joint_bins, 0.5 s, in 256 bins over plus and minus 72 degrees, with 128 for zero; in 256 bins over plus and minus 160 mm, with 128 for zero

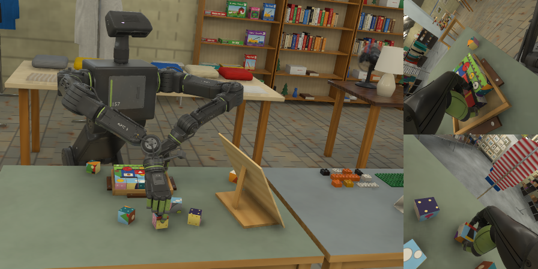R joints 96 15 -120 62 71 -50 73, 675 -118 42, 0 -1 -100, 99 -17 1, 22, tips 15 20 124, 15 72 125, 7 43 71, -10 40 63, -21 39 57. L joints 92 36 -108 111 107 -39 -49, 378 18 42, 14 -7 -99, 33 95 -2, 23, tips 14 -20 125, 15 -72 126, 6 -43 69, -10 -41 61, -21 -40 55. Torso joints 322. Base. Camera 1723 -720 742, -78 54 -33, 53 84 11

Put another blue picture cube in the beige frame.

139 135 130 140 136 129 112 20 128 128 128 128 128 128 128 128 127 128 128 127 128 129 127 105 139 149 120 159 127 90 90 129 134 128 128 121 128 128 128 131 128 128 130 128 129 131 127 128 128 128
